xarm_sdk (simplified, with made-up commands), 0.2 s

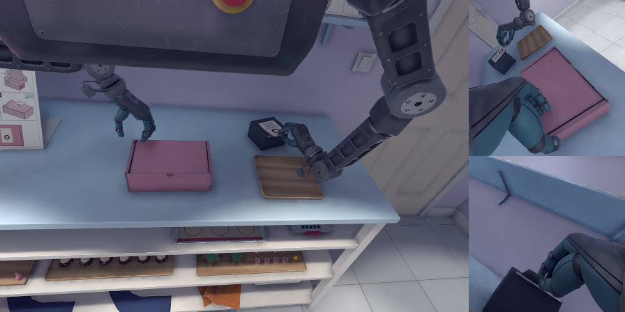R 366 -389 92, 82 29 -49, 46 18 87, 0, tips 15 39 124, 24 51 125, 7 51 124, -10 41 57. L 289 127 135, 2 20 -98, 2 98 20, 46, tips 15 -17 124, 21 -78 125, 4 -78 125, -12 -78 122. Base. Camera -376 -10 624, 74 -21 -64, -16 -98 13
right.set_servo_cartesian([366.0, -389.4, 91.7, 119.5, 0.8, 109.7])
right.set_gripper_position(0)
right.move_thumb(15.2, 39.3, 123.5)
right.move_index(23.9, 51.2, 125.0)
right.move_middle(6.6, 51.2, 124.4)
right.move_ring(-10.0, 41.5, 57.0)
left.set_servo_cartesian([289.4, 127.1, 134.9, 168.4, 0.7, 178.8])
left.set_gripper_position(410)
left.move_thumb(15.2, -16.5, 124.3)
left.move_index(21.3, -77.6, 125.4)
left.move_middle(4.1, -78.0, 125.0)
left.move_ring(-12.3, -78.3, 121.5)
base.move(0.0, 0.0, 0.0)

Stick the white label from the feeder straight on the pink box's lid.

right.set_servo_cartesian([355.5, -393.4, 110.7, 119.7, 0.8, 109.8])
right.move_thumb(16.4, 49.0, 120.1)
right.move_index(22.3, 45.7, 122.9)
right.move_middle(5.5, 46.8, 121.8)
right.move_ring(-10.0, 42.5, 56.0)
left.set_servo_cartesian([288.8, 126.9, 134.7, 168.4, 0.6, 178.8])
left.set_gripper_position(413)
left.move_thumb(15.3, -16.2, 124.3)
left.move_index(21.2, -77.9, 125.5)
left.move_middle(4.1, -77.9, 125.0)
left.move_ring(-12.4, -78.1, 121.5)
base.move(-0.2, -0.2, 0.0)
